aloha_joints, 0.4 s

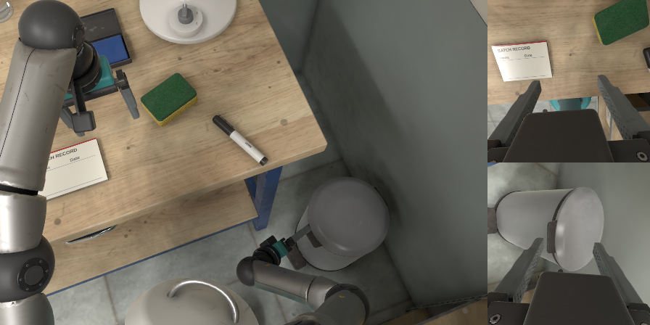R joints 5 37 -58 83 -16 -86 50, 268 -360 448, 26 -73 -63, 8 -63 77, 70. L joints 132 -12 -133 30 152 -105 34, 462 -29 1046, 0 0 -100, 0 -100 0, 80. Torso joints 67. Camera 82 -114 1708, 33 -14 -93, -35 -94 1
[2.298, -0.203, -2.324, 0.528, 2.655, -1.828, 0.586, 1.00, 0.083, 0.645, -1.020, 1.443, -0.287, -1.506, 0.877, 0.88, 0.067]

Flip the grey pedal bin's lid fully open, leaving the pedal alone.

[2.287, -0.222, -2.332, 0.472, 2.657, -1.861, 0.570, 1.00, 0.081, 0.655, -1.019, 1.465, -0.283, -1.518, 0.873, 0.88, 0.025]
